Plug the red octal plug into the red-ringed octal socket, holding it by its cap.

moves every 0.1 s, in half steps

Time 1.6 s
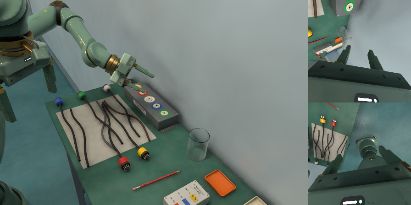C536 R436586361500600501459501409110e388540307 L501620438589538476545426550052e407577505

L506510396521556457500
L498512396523556459500
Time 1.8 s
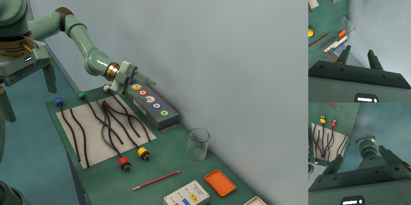C536 R436586361500600501459501409110e388540307 L502621427588527461541416535052e411583504

L487514396524558460500
L480516400526558460500
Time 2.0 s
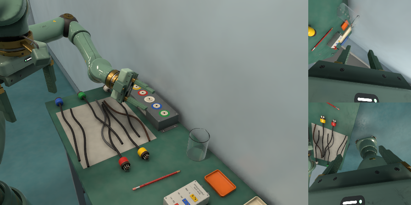C536 R436586361500600501459501409110e388540307 L501622417582520446535408519052e414589502

L474518404529558464500
L468520409531556464500
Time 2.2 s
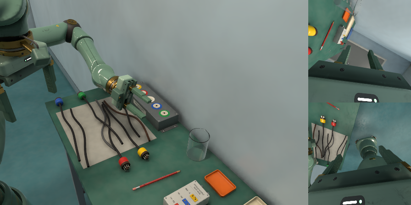C536 R436586361500600501459501409110e388540307 L498624407571517432525403502052e417594500

L464520414533556465500
L460524419535554466500
